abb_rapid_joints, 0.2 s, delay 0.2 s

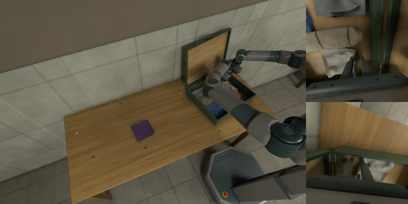R joints 72 22 -91 67 80 -70 -55, 723 -129 49, 5 11 -99, -98 -18 -6, 26. L joints 72 8 -94 64 78 -62 -22, 710 -54 49, 11 -23 -97, 98 19 6, 26. Torso joints 808. Base. Camera 51 778 1168, 51 -17 -84, -36 -93 -4
T_ROB_R: MoveAbsJ [72.0,22.3,-91.0,67.1,79.9,-69.8,-54.6], vmax, fine, tool0;
T_ROB_R: g_MoveTo 26.2;
T_ROB_L: MoveAbsJ [72.1,7.8,-94.0,63.7,78.3,-61.9,-21.9], vmax, fine, tool0;
T_ROB_L: g_MoveTo 26.2;
Set_torso [807.7];
Set_base [0.0,0.0,0.0];

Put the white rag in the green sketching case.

T_ROB_R: MoveAbsJ [74.6,26.0,-91.8,76.1,80.4,-71.7,-49.4], vmax, fine, tool0;
T_ROB_R: g_MoveTo 23.2;
T_ROB_L: MoveAbsJ [74.5,10.3,-93.8,72.3,77.4,-64.6,-15.8], vmax, fine, tool0;
T_ROB_L: g_MoveTo 23.2;
Set_base [0.0,0.1,0.0];
